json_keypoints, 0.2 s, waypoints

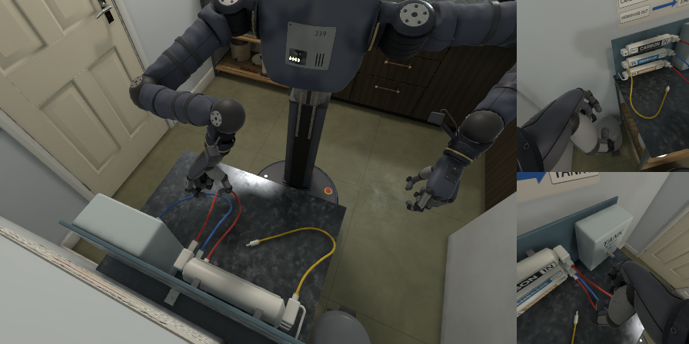R 529 -138 254, 26 33 -91, 28 -93 -26, 20, tips 17 22 106, 17 71 108, 6 44 74, -10 40 66, -22 40 59. L 382 326 229, 8 -41 -91, -100 0 -9, 20, tips 17 -23 106, 17 -71 108, 6 -44 74, -10 -40 66, -22 -39 59. Base. Camera 807 90 855, -52 -20 -83, -30 95 -4
{"right": {"points": [498.2, -177.2, 362.8, 523.9, -119.3, 258.9, 534.9, -156.4, 248.7], "thumb": [16.9, 22.5, 106.4], "index": [16.7, 71.2, 107.6], "middle": [6.0, 43.7, 74.2], "ring": [-9.8, 40.3, 65.8], "little": [-21.8, 39.5, 59.2]}, "left": {"points": [373.3, 375.2, 337.8, 362.6, 326.3, 226.9, 402.3, 326.2, 230.3], "thumb": [16.7, -22.6, 106.4], "index": [16.8, -71.2, 107.5], "middle": [6.3, -43.6, 74.3], "ring": [-9.8, -40.0, 66.1], "little": [-21.5, -39.2, 59.2]}, "base": [0.0, 0.0, 0.000]}

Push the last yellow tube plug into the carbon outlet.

{"right": {"points": [497.8, -176.7, 363.0, 523.6, -118.9, 259.1, 534.6, -156.0, 248.9], "thumb": [16.7, 21.7, 106.9], "index": [16.8, 72.0, 107.7], "middle": [6.0, 43.8, 74.2], "ring": [-9.9, 39.9, 65.5], "little": [-21.4, 39.6, 58.5]}, "left": {"points": [372.9, 375.7, 337.6, 362.2, 326.8, 226.7, 402.1, 326.7, 230.2], "thumb": [16.7, -22.7, 106.4], "index": [16.9, -71.1, 107.6], "middle": [6.3, -43.3, 74.4], "ring": [-9.9, -40.1, 65.8], "little": [-21.2, -39.4, 59.0]}, "base": [0.0, 0.0, -0.088]}
